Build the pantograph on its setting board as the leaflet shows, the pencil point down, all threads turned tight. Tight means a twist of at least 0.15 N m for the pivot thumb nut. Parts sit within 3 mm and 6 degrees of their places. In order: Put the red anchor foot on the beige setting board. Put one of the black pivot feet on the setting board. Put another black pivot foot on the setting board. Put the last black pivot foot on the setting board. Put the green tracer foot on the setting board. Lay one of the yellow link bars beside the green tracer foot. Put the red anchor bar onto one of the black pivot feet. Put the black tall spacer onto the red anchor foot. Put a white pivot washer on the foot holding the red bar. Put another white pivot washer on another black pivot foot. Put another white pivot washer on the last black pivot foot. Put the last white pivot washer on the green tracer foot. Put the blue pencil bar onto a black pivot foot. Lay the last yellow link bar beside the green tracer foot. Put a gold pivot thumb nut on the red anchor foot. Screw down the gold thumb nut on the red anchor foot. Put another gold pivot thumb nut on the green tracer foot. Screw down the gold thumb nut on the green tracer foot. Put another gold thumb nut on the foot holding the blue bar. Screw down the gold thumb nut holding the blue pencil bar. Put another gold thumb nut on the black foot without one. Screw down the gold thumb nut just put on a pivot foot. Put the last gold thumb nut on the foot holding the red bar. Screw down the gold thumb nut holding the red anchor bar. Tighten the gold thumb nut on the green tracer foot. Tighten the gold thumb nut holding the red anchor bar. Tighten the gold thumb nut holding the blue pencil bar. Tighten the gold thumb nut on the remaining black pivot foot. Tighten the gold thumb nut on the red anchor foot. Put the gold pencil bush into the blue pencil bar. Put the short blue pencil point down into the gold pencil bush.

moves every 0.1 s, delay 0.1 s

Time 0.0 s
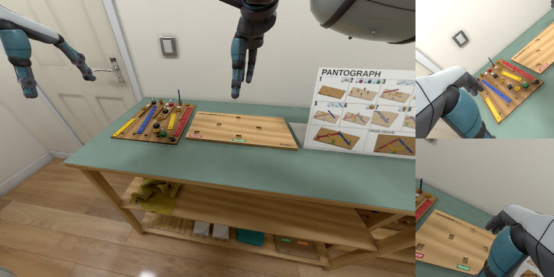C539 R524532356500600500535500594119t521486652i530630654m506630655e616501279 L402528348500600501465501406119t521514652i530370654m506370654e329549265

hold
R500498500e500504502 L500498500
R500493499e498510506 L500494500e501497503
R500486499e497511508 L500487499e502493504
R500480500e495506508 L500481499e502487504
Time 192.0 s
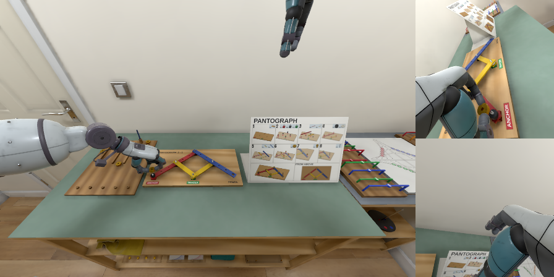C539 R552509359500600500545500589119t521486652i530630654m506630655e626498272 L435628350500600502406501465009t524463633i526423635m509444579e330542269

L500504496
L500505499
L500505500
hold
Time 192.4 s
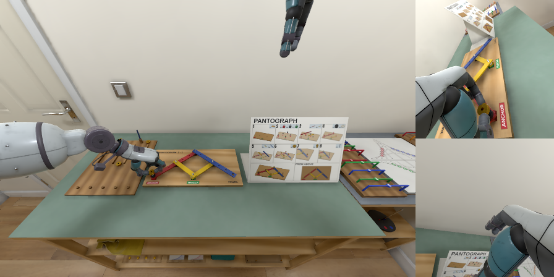C539 R552509359500600500545500589119t521486652i530630654m506630655e626498272 L435629349501600503406502465009t524463633i526423635m509444579e330542269

L500502500
hold
L500500500
hold
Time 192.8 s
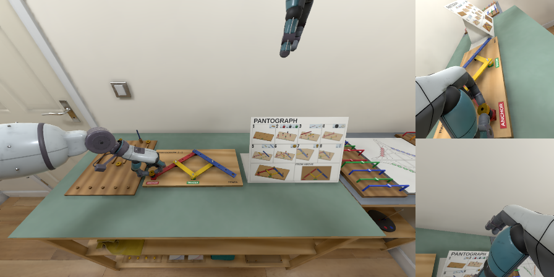C539 R552509359500600500545500589119t521486652i530630654m506630655e626498272 L435630349501600502406502465009t524463633i526423635m509444579e330542269

L500500500
L501502500
L501503500500507500500
L501502500500519500500
L501501500500531501500
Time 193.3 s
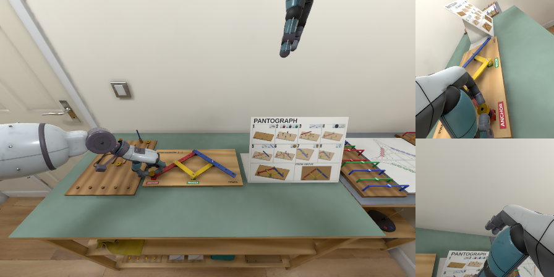C539 R552509359500600500545500589119t521486652i530630654m506630655e626498272 L436631348501600503404502470009t524463633i526423635m509444579e331542272

L502501500500540501500
L502501499499547501500
L502501499499553501500
L501501498499556502500e528503554
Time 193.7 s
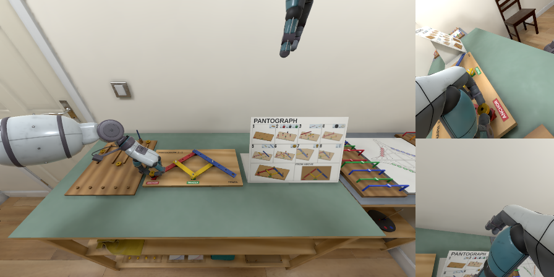C539 R552509359500600500545500589119t521486652i530630654m506630655e626498272 L436631348501600502403501526009t524463633i526423635m509444579e337544286

L501501498500557502500
L500501498500558503500e534501552
L499502498499558503500
L499501498499558504500e535500545
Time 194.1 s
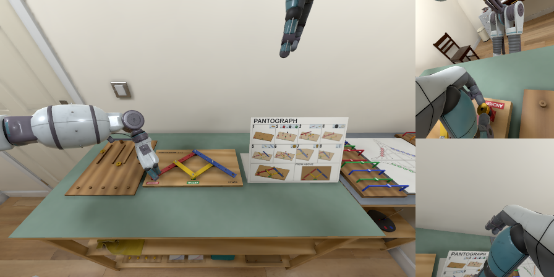C539 R552510359500600500545500589119t521486652i530630654m506630655e626498272 L437632347502600503450499587009t524463632i526423635m509444579e349545306

L498501498500557504500
L498500498500557504500e529496533
L497501498500557503500
L497501499500553503500
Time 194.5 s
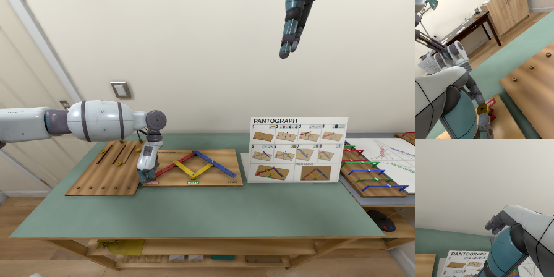C539 R552509359500600500545500589119t521486652i530630654m506630655e626498272 L436631346501600502526498597009t524463632i526424635m509444579e360544318

L497501499501543503500e512498512
L498501500501529503500
L498500500501514502500
L499501500
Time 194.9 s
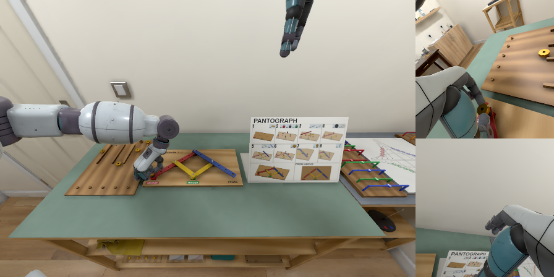C539 R552509359500600500545500589119t521486652i530630654m506630655e626498272 L436631346499600502571499570009t524463632i526424635m509444579e363543321

hold
hold
Lt501496499i501505498
L500501500500499500500t500499500i500502499
L500501500500498500500t500501500i500499500
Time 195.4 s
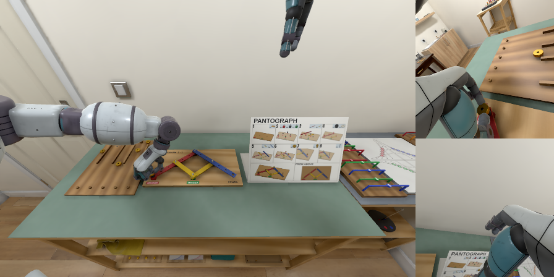C539 R552509359500600500545500589119t521486652i530630654m506630655e626498272 L436631346499600502572499569009t524463632i526424635m509444579e363543321

L500500500500496500500
L500500501500486500500t500501500i500499500
L501499501500473499500t500501500
L502498502499459499500t500504500i500497499e491501491
